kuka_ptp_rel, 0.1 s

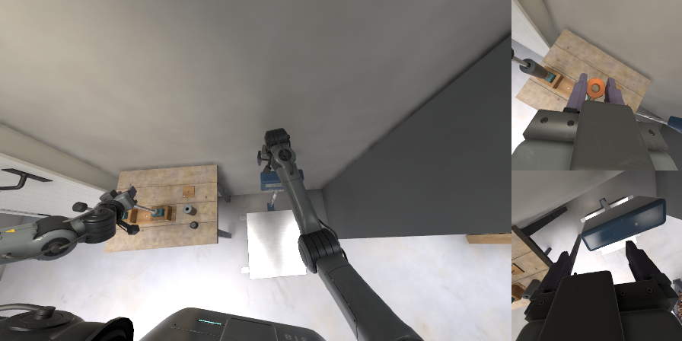R joints 28 -12 -22 62 2 -93 23, 552 -12 203, 0 0 -100, 0 -100 0, 94. L joints -3 106 -59 136 10 -56 120, 310 489 322, 55 38 -75, 57 -82 0, 33. Torso joints 619. Base. Camera 215 9 966, 36 5 -93, 15 -99 0

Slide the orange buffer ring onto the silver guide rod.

R: PTP_REL {A1 0.05, A2 0.00, A3 0.02, A4 -0.11, A5 -0.01, A6 0.08, A7 -0.01}
L: PTP_REL {A1 -1.40, A2 -0.71, A3 -1.26, A4 -0.39, A5 4.36, A6 0.30, A7 -3.17}
L: GRIP(0.0)
